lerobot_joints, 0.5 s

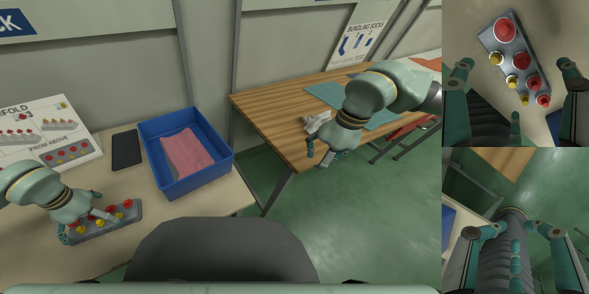R joints 109 63 -102 123 -115 108 -7, 395 -303 218, 0 1 -100, -85 -52 0, 35, tips 0 -25 147, 22 13 147, -22 13 146. L joints 104 92 -124 137 -133 92 42, 266 407 75, 0 0 -100, 93 37 0, 142, tips 0 82 146, 71 -41 146, -71 -41 146. Torso joints 391. Base. Head 0 48. Camera 103 0 604, 67 0 -75, 0 -100 0
{"right_j1.pos": 109.3, "right_j2.pos": 62.9, "right_j3.pos": -102.2, "right_j4.pos": 123.3, "right_j5.pos": -114.6, "right_j6.pos": 108.1, "right_j7.pos": -6.5, "right_grip.pos": 25, "right_thumb_x.pos": 0.0, "right_thumb_y.pos": -25.1, "right_thumb_z.pos": 146.5, "right_index_x.pos": 22.5, "right_index_y.pos": 12.7, "right_index_z.pos": 146.9, "right_middle_x.pos": -22.2, "right_middle_y.pos": 13.1, "right_middle_z.pos": 146.5, "left_j1.pos": 104.0, "left_j2.pos": 91.7, "left_j3.pos": -123.7, "left_j4.pos": 136.9, "left_j5.pos": -132.7, "left_j6.pos": 91.9, "left_j7.pos": 41.6, "left_grip.pos": 100, "left_thumb_x.pos": 0.0, "left_thumb_y.pos": 82.5, "left_thumb_z.pos": 146.1, "left_index_x.pos": 70.9, "left_index_y.pos": -41.2, "left_index_z.pos": 146.0, "left_middle_x.pos": -71.0, "left_middle_y.pos": -41.1, "left_middle_z.pos": 146.3, "t1.pos": 391.3, "forward.pos": 0.0, "left.pos": 0.0, "turn_left.pos": 0.0, "pan.pos": 0.0, "tilt.pos": 48.0}

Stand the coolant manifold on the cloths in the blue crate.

{"right_j1.pos": 109.3, "right_j2.pos": 63.0, "right_j3.pos": -102.2, "right_j4.pos": 123.3, "right_j5.pos": -114.6, "right_j6.pos": 108.1, "right_j7.pos": -6.5, "right_grip.pos": 25, "right_thumb_x.pos": 0.0, "right_thumb_y.pos": -25.1, "right_thumb_z.pos": 146.6, "right_index_x.pos": 22.4, "right_index_y.pos": 12.6, "right_index_z.pos": 147.0, "right_middle_x.pos": -22.1, "right_middle_y.pos": 13.1, "right_middle_z.pos": 146.5, "left_j1.pos": 96.5, "left_j2.pos": 87.9, "left_j3.pos": -128.5, "left_j4.pos": 133.3, "left_j5.pos": -136.1, "left_j6.pos": 79.2, "left_j7.pos": 49.5, "left_grip.pos": 100, "left_thumb_x.pos": 0.0, "left_thumb_y.pos": 82.4, "left_thumb_z.pos": 146.1, "left_index_x.pos": 70.7, "left_index_y.pos": -41.3, "left_index_z.pos": 146.1, "left_middle_x.pos": -70.9, "left_middle_y.pos": -41.2, "left_middle_z.pos": 146.4, "t1.pos": 391.3, "forward.pos": 0.0, "left.pos": 0.1, "turn_left.pos": 0.0, "pan.pos": 0.0, "tilt.pos": 48.0}
